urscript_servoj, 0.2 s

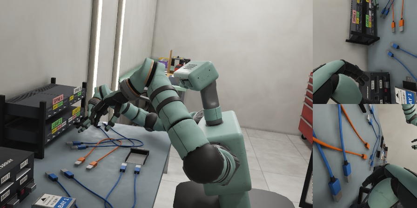R joints 78 46 -22 80 124 -92 -67, 668 -117 73, 61 33 -72, -47 88 0, 26, tips 13 13 104, 13 66 105, 5 37 63. L joints -49 111 115 114 130 -106 32, 448 346 259, 28 41 -87, -82 57 0, 41, tips 13 -13 104, 18 -66 105, 4 -66 105. Torso joints 108. Base. Camera 204 1256 561, 10 -97 -23, -98 -13 11
servoj([1.3654, 0.8048, -0.3852, 1.3979, 2.1631, -1.6040, -1.1669]) # right
rq_move(173) # right
set_thumb([0.013, 0.013, 0.104]) # right
set_index([0.013, 0.066, 0.105]) # right
set_middle([0.005, 0.037, 0.063]) # right
servoj([-0.8535, 1.9306, 2.0126, 1.9960, 2.2617, -1.8427, 0.5530]) # left
rq_move(127) # left
set_thumb([0.013, -0.013, 0.104]) # left
set_index([0.018, -0.066, 0.105]) # left
set_middle([0.004, -0.066, 0.105]) # left
set_torso([0.108])
set_base([0.000, 0.000, 0.0000])

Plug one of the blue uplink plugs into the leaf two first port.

servoj([1.3246, 0.7856, -0.3697, 1.3872, 2.1650, -1.5985, -1.2411]) # right
rq_move(171) # right
set_thumb([0.013, 0.012, 0.104]) # right
servoj([-0.8526, 1.9297, 2.0138, 1.9981, 2.2630, -1.8439, 0.5562]) # left
rq_move(126) # left
set_base([0.000, 0.000, 0.0002])
